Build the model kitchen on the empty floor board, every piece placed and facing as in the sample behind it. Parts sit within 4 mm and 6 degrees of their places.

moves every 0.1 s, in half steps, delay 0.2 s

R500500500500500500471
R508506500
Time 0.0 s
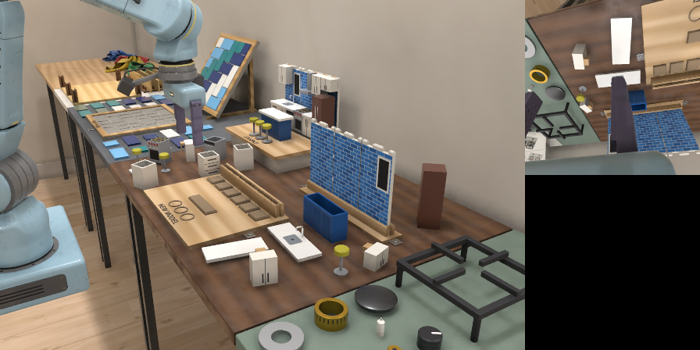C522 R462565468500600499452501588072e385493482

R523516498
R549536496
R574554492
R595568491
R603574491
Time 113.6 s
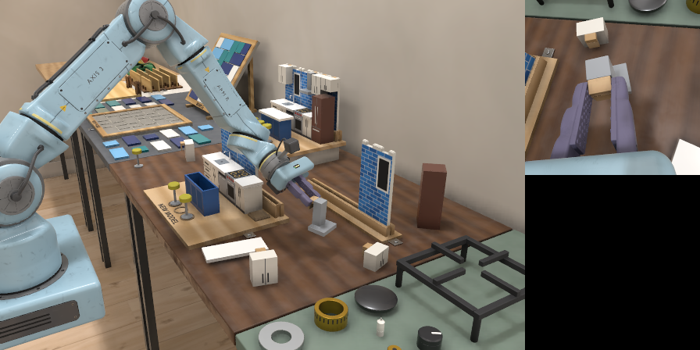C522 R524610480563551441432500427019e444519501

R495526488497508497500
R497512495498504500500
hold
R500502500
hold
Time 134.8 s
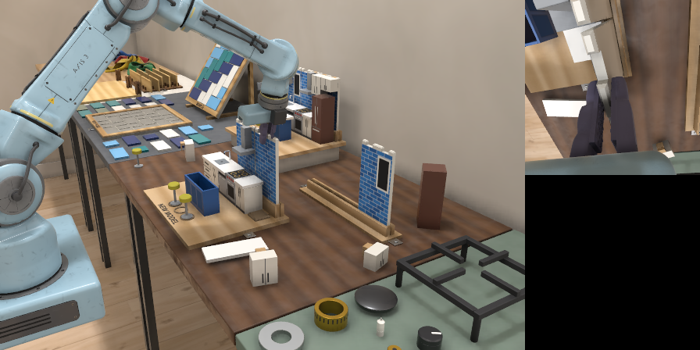C522 R502590529487597522588501548008e438508495

hold
hold
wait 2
R499500498500500500509
hold
hold
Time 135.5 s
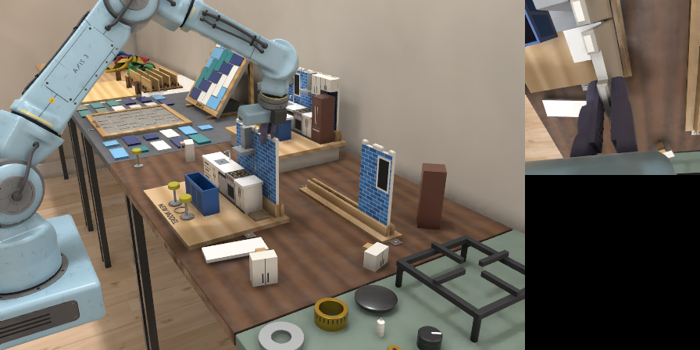C522 R502590529487597522588501548008e438508495

hold
R501500502
R503498503
R505486503
R504468501
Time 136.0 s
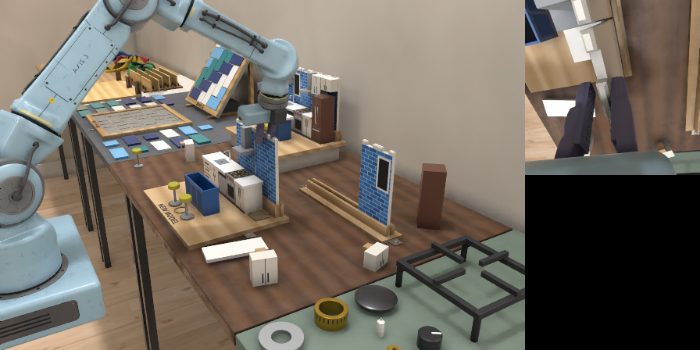C522 R503590529487597522588501548017e438508495

R503446497500494500500
R504428491500480502500
R513436483500458502500
R519466472499436504500
R526492463497420503509
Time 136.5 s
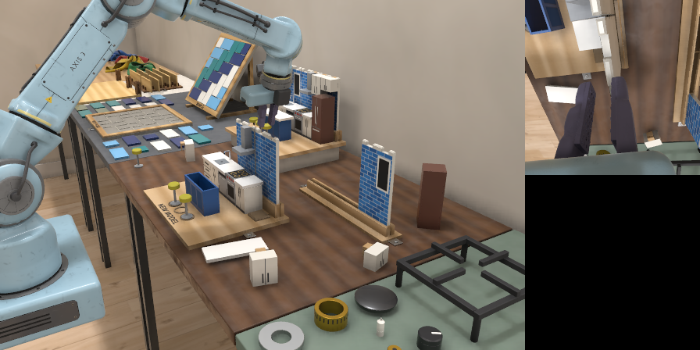C522 R504577528484597520582501557017e438506492

R529502460497414503500
R529504458496412501500
R530504456496410501500
R532504456496408501500
R533506459496410499500
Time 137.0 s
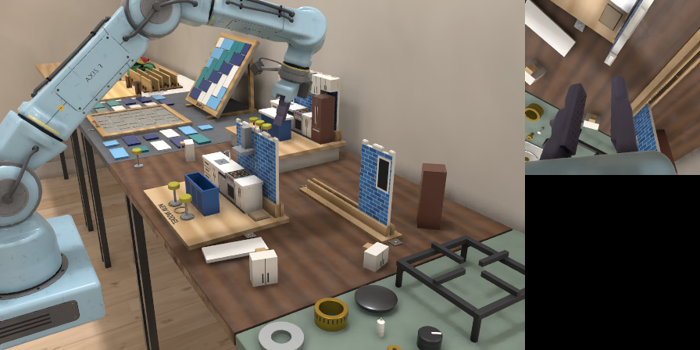C522 R511575518474597500519506598026e449512487

R540506463496410499500
R551504470496412499500
R567504473497410497500
R573504479497410495500
R579504483498410493500
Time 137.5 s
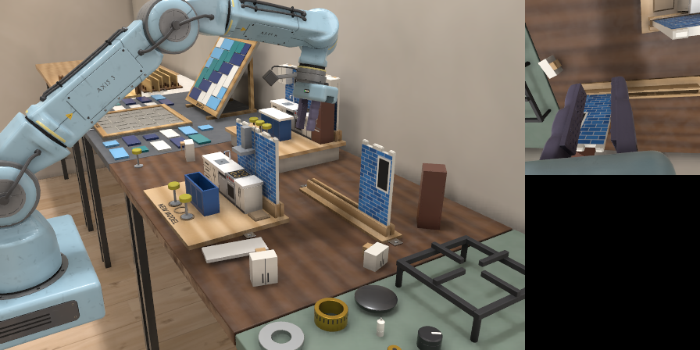C522 R523576508484596477440510579026e457518485

R582504486498410493500
R582504488500410494500
R582504488501412494500
R581504489501414494500
R574504492501420494500
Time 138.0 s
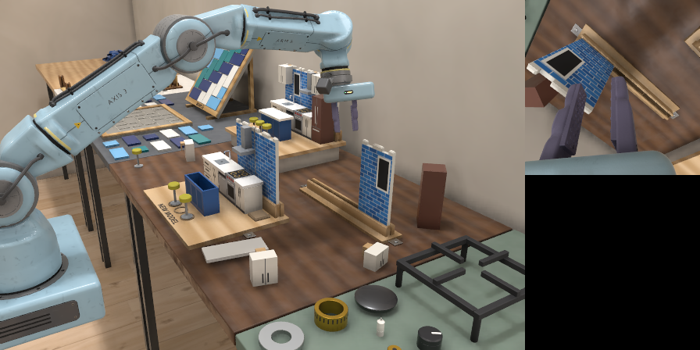C522 R544577503512595472401514508026e464526482

R557508494501436494500
R536514495503464497500
R519514499502484499500
R508510500
R502502500500498498500
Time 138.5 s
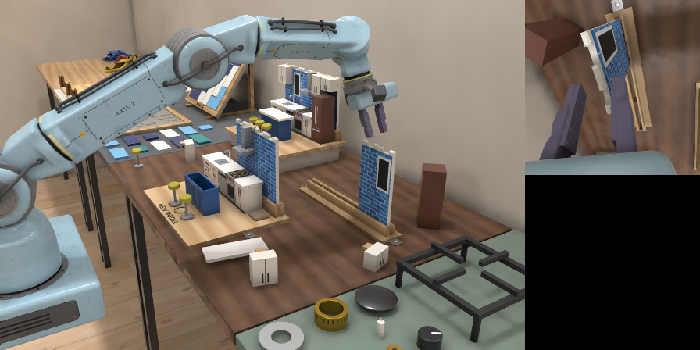C522 R559579501527595484412517455026e470532476

hold
hold
R502520509
R504544517
R509556515500498502500
